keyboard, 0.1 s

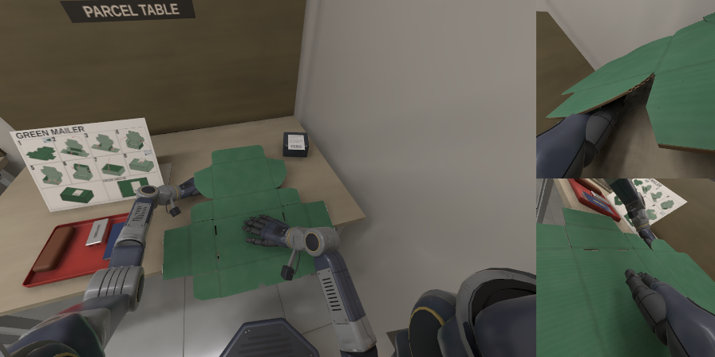R 0 631 275, -14 99 9, -81 -17 56, 30, tips 55 104 74, 27 143 97, 4 153 102, -18 145 97, -40 123 85. L -254 656 507, 34 90 26, -63 43 -65, 30, tips 56 -104 75, 27 -144 97, 4 -153 102, -17 -145 97, -40 -123 85. Base. Head -6 47. Camera 1447, 0 73 68, 100 0 0

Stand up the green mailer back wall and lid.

R> a1 f9 w1 i1 j1 x1 L> d2 r5 s2 i1 l1 x1
